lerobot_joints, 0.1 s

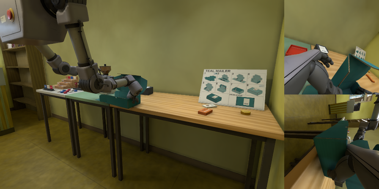R joints 9 -3 81 45 -50 -123, 584 -140 814, 78 -3 -63, 4 100 1, 5, tips 14 37 123, 21 57 125, 5 58 124, -12 58 121, -30 58 109. L joints 33 6 59 73 -63 -3, 644 111 940, -11 -91 -41, -99 12 0, 72, tips 15 -2 124, 24 -89 126, 5 -89 125, -15 -90 122, -37 -89 109. Torso joints 692. Base. Camera -335 -777 1110, 83 52 -21, 53 -85 -2
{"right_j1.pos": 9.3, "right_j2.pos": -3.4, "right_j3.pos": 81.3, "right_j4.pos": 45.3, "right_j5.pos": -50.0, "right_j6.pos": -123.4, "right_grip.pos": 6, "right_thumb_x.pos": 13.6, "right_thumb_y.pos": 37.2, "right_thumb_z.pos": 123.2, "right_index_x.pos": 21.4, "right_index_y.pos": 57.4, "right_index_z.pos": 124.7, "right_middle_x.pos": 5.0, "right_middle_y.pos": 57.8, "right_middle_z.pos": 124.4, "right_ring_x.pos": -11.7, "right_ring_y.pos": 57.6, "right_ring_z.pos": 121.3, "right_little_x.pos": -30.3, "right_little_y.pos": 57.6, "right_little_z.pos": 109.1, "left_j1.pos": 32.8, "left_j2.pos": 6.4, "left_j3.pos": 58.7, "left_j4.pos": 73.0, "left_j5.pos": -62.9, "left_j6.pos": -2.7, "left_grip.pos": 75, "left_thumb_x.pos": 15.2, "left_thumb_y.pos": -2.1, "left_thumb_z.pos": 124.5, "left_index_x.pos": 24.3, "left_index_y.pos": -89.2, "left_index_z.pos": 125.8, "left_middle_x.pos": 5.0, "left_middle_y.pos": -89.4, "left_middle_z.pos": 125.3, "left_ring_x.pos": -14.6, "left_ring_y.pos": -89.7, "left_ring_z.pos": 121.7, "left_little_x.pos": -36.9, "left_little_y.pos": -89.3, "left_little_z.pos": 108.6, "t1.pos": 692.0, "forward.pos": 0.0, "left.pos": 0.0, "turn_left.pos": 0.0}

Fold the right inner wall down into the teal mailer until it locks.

{"right_j1.pos": 8.5, "right_j2.pos": -2.8, "right_j3.pos": 80.1, "right_j4.pos": 49.0, "right_j5.pos": -48.2, "right_j6.pos": -128.3, "right_grip.pos": 0, "right_thumb_x.pos": 16.2, "right_thumb_y.pos": 46.6, "right_thumb_z.pos": 120.2, "right_index_x.pos": 21.4, "right_index_y.pos": 53.5, "right_index_z.pos": 123.8, "right_middle_x.pos": 5.0, "right_middle_y.pos": 56.2, "right_middle_z.pos": 123.7, "right_ring_x.pos": -11.8, "right_ring_y.pos": 56.8, "right_ring_z.pos": 120.5, "right_little_x.pos": -30.6, "right_little_y.pos": 57.1, "right_little_z.pos": 109.3, "left_j1.pos": 29.5, "left_j2.pos": 6.2, "left_j3.pos": 64.0, "left_j4.pos": 71.9, "left_j5.pos": -63.0, "left_j6.pos": -0.4, "left_grip.pos": 74, "left_thumb_x.pos": 15.4, "left_thumb_y.pos": -4.0, "left_thumb_z.pos": 124.7, "left_index_x.pos": 24.4, "left_index_y.pos": -88.9, "left_index_z.pos": 125.9, "left_middle_x.pos": 5.0, "left_middle_y.pos": -89.7, "left_middle_z.pos": 125.3, "left_ring_x.pos": -14.9, "left_ring_y.pos": -89.5, "left_ring_z.pos": 121.7, "left_little_x.pos": -36.6, "left_little_y.pos": -89.2, "left_little_z.pos": 108.7, "t1.pos": 690.9, "forward.pos": -0.1, "left.pos": 0.0, "turn_left.pos": 0.0}
